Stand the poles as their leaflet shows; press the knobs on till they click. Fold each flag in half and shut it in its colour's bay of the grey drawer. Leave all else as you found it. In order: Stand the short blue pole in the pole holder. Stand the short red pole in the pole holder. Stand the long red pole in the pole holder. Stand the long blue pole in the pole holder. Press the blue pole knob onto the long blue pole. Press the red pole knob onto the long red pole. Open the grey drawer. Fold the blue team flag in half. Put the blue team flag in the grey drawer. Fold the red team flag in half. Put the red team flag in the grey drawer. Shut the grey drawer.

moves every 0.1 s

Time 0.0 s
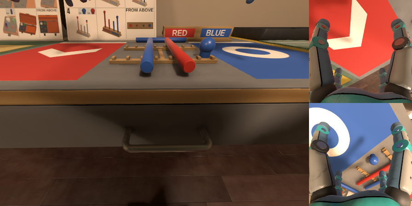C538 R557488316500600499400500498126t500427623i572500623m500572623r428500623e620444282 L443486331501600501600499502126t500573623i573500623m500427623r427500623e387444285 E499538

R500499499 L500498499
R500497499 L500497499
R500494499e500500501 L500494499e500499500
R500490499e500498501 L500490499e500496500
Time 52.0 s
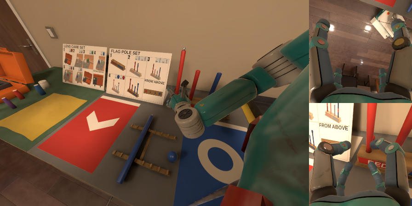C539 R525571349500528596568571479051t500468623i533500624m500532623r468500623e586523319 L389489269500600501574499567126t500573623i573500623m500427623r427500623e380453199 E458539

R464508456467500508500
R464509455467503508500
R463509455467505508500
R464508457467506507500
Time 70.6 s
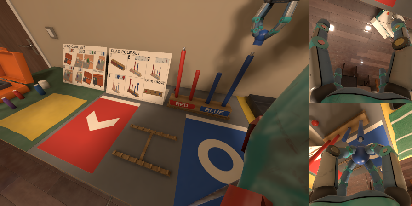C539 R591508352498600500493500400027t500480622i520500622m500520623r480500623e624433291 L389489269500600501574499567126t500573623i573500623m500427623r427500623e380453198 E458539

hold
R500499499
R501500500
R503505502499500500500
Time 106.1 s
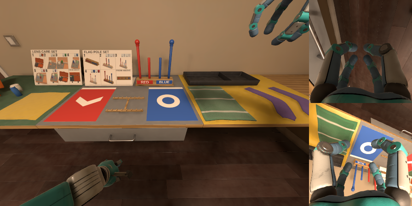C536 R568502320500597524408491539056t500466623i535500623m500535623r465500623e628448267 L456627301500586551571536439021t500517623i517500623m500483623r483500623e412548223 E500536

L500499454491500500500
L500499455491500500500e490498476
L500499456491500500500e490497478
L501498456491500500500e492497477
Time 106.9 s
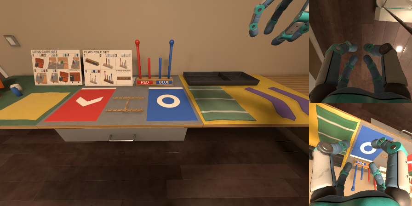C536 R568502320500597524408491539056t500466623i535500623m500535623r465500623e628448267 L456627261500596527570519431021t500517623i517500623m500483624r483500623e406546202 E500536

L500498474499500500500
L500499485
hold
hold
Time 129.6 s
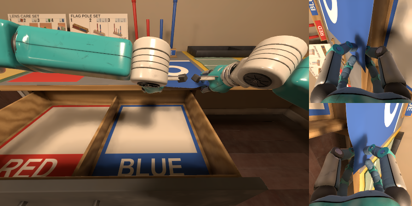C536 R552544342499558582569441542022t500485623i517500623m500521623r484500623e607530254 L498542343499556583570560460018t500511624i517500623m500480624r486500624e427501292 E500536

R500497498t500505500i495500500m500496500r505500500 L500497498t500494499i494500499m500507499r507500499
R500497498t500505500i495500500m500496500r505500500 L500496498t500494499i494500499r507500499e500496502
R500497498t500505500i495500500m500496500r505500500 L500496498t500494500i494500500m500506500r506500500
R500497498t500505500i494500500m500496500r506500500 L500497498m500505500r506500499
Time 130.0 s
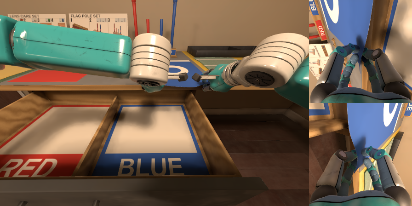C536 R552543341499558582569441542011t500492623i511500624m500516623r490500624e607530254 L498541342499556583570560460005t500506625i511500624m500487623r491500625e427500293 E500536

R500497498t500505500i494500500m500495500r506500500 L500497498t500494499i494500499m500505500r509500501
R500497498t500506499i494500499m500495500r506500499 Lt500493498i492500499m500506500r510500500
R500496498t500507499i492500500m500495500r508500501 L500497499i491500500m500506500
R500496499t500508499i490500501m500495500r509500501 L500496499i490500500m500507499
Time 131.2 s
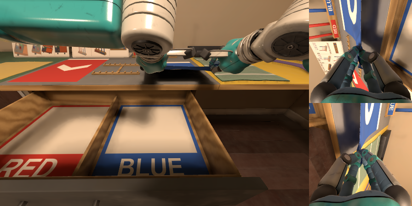C536 R552526339499552586569438538000t500497623i506500627m500509624r495500627e608527258 L499524340500551586570562464000t500500623i507500627m500492625r494500628e426493296 E500536

Rt500532470r549500446 L497499501501499501500m500543452
Rm500459454 Lt500469470
hold
hold
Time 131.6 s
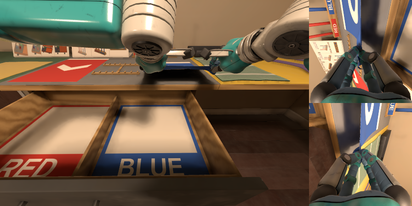C536 R552526339499552586569438538000t500497623i506500627m500509624r495500627e608527258 L499524340500550587570562464000t500500623i507500627m500492625r494500628e426493296 E500536

Ri450500447
R501499500
hold
hold
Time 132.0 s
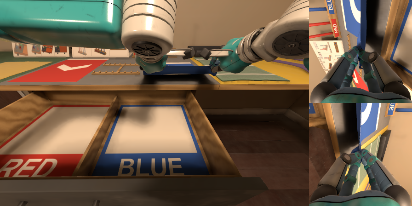C536 R552526339499552586569438538000t500497623i506500627m500509624r495500627e608527258 L499524340500550587570562464000t500500623i507500627m500492625r494500628e426493296 E500536

hold
Ri450500446
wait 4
R502481499500493504500e513490501 L498481498500506496500
R503462497500487508500e524480503 L497461497500513492500
R503449495500484510500 L497448496500516491500
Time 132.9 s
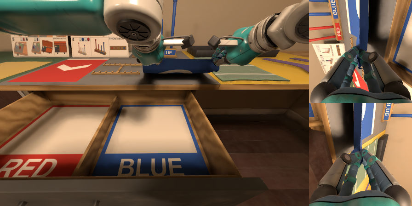C536 R552519339488552585568442545000t500497623i506500627m500509624r495500627e613523259 L498516339510550586569558458000t500500623i507500627m500492625r494500628e420489296 E500536

R503443495500484509500 L497443496500516491500e465473500
R502439495499486508500 L497439495500514492500e470470499
R501437494499488507500 L497437495499512493500e476469498
R500435493499491506500 L496436494498510494500e482466498
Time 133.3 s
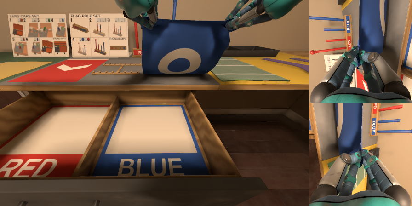C536 R552494337465550579564451559000t500497623i506500627m500509624r495500627e621510264 L498492337533548581566550444000t500500623i507500627m500492625r494500628e409477296 E500536

R499436492498493504500 L496436493498507495500e485463498
R497437490497495503500 L494437491497504497500
R494437487496498501500 L492437488496502499500
R488440483495500500500 L486439484495501500500
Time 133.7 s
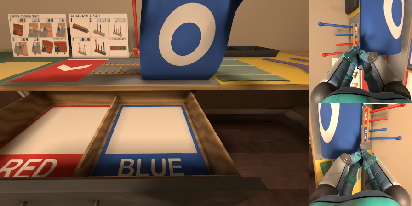C536 R550468333457551575562456565000t500497623i506500627m500509624r495500627e620493276 L496466334541550576564544437000t500500623i507500627m500492625r494500628e405461295 E500536

R481443480494500499500 L480442481494500499500
R470451477492500498500e477436527 L470450478491499499500
R461462475489502496500e480425518 L462462476488498501500e478473484
R452481477485507492500e473420512 L452482478485494504500e473480482
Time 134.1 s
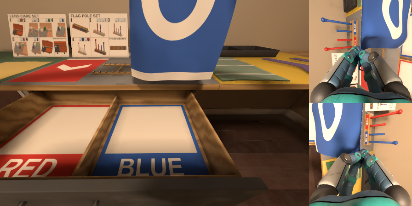C536 R540450325459559570561461569000t500498623i506500627m500509624r495500627e611465287 L487447326541557571564537433000t500500623i507500627m500492625r494500628e399448291 E500536

R448501482482511487500e460425510 L450501484481490509500
R461524499477516480500e454436505 L467523499476486517500e502481495
R481540514473518475500e456451502 L489539513472484523500e524471502
R497550515471513480500e469471500 L502549514471489518500e524480505
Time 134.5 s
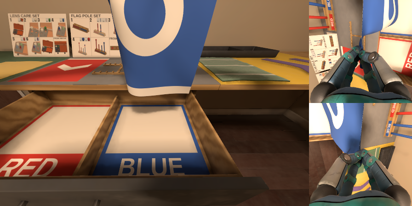C536 R523457322493587549566467567000t500498623i506500627m500509625r495500627e593438290 L470455323512586550570528435000t500500623i507500627m500492625r494500628e399439288 E500536

R501556507471507488500t500531471e481494503 L501555506472496509500e514505509
R500558494476504494500e492514508 L498557493477499502500e502523509
R500557483482502497500e500525509 L499556482482500500500
R501553471487501499500 L501552471487501499500
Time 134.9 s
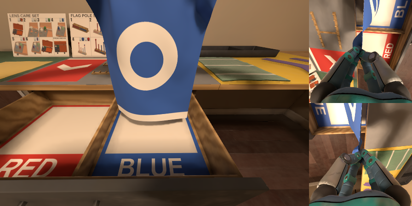C536 R523478321507598519568481571000t500498623i506500627m500509625r495500627e588441292 L470476322503598521571513431000t500500623i507500627m500492625r494500628e401445291 E500536

R502550464491501500500 L501549463491501499500
R501548460493501500500 L500546459494500499500
R501548460494501500500 L500546459495500499500
R501548459494501500500 L500546459495501499500
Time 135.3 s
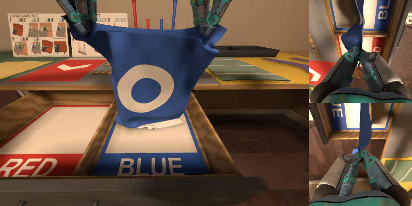C536 R523502304507600506568491572000t500498623i506500627m500509624r495500627e591451295 L470500305503600507571503430000t500500623i507500627m500492625r494500628e396456291 E500536

R501547458495500500500 L500546457495501500500
R501545458496500500500 L501544457496500500500
R501542459496501500500 L501541458497500499500
R501538462 L500537461e501530500
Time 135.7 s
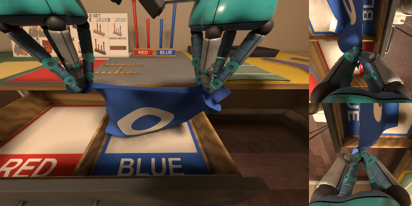C536 R523519289507600501569494573000t500498623i506500627m500509624r495500627e591463296 L470517290503600502571500430000t500500623i507500627m500492625r494500628e395467292 E500536

R501532468498500500500e495527502 L500530467498501499500e502530499
R502519480e497520501 L501517479e501518499
R501507492
R501501497
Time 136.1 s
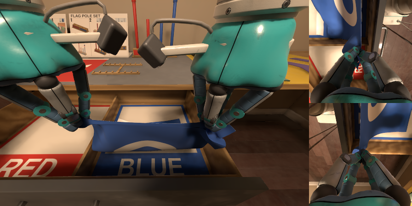C536 R523530279507600499569496573000t500498623i506500627m500509624r495500627e589470297 L469528279503600500571498429000t500500623i507500627m500492625r494500628e396474292 E500536

hold
hold
hold
hold
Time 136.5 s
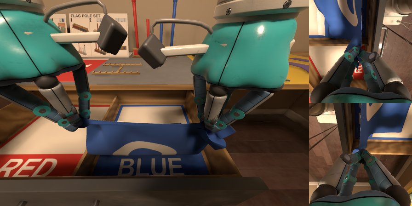C536 R523530279507600499569496573000t500498623i506500627m500509624r495500627e589470297 L469528279503600500571498429000t500500623i507500627m500492625r494500628e396474292 E500536

hold
hold
hold
hold
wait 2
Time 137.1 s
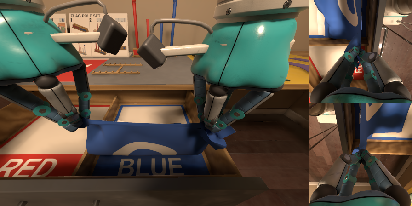C536 R523530279507600499569496573000t500498623i506500627m500509624r495500627e589470297 L469528279503600500571498429000t500500623i507500627m500492625r494500628e396474292 E500536

R501510509500500499500 L500509508501500499500
R500520519501500498500 L500519519502500498500
R500526526502500498500 L500526526503500498500
R499529529503500499500 L499528528503500498500
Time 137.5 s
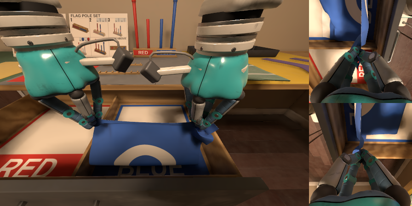C536 R523538287508600501569493572000t500498623i506500627m500509624r495500627e589474296 L469537288504600502571499430000t500500623i507500627m500492625r494500628e395478291 E500536

R499532530504500499500 L500531530504500498500
R499533530505500499500 L500532532506500498500
R499534530506500499500 L499533533507500498500
R499534529506499499500 L499533533507500498500
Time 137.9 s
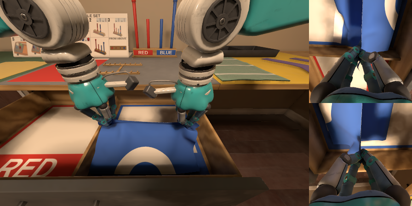C536 R522553300510599508568487572000t500498623i506500627m500509624r495500627e588481296 L469551302506599509571503430000t500500623i507500627m500492625r494500628e394486289 E500536

R499535528506499499500 L499534533507500498500
R499535528506499499500e491515499 L500534532507500499500e506515498
R500532526506500499500 L500532529506500499500
R500529523505500499500 L500527525505501498500
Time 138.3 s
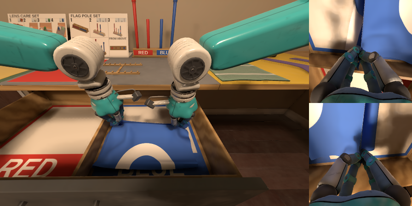C536 R522565311511598515567481572000t500498623i506500627m500509624r495500627e584488295 L468564314506598516572507431000t500500623i507500627m500492625r494500628e397492288 E500536

R500525518504500499500 L500523520504501498500
R500519514t500530472i451500447m500459455r548500447 L501518515504500498500t500469471i452500447m500542454r551500448
R501511507t500521482i461500465m500467470r538500465 L501509509t500479481i461500465m500533468r542500464
R502504503501499500500t500500495i486500487m500490490r514500487 Lt500502496i486500487m500510489r520500483
